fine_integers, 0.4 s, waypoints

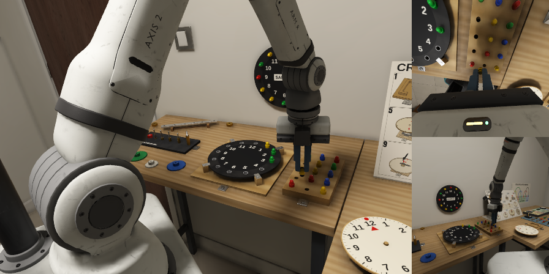R 512 110 85, 0 0 -100, 72 -70 0, 9. Base. Camera 84 -344 475, 35 83 -43, 89 -44 -13
51169,10989,8475,-28926,-12215,8,851,0,0,0

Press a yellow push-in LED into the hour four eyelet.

48590,19133,9221,-28916,-12207,38,0,1,0,0
